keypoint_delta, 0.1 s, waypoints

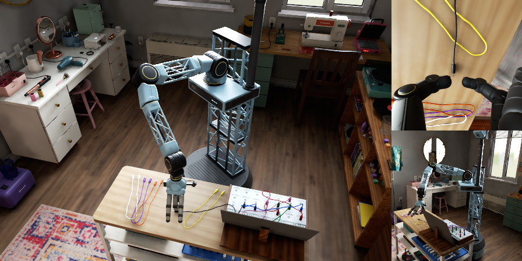R -102 1336 1021, 0 99 -13, -7 -13 -99, 20, tips 0 -23 158, 30 125 157, 0 21 160, -30 125 156. Base. Camera 1410, 0 63 77, 100 0 0

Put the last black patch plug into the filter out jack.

R499509501498500494500500503t500500500i500500500m500501500r500500500 B500500500
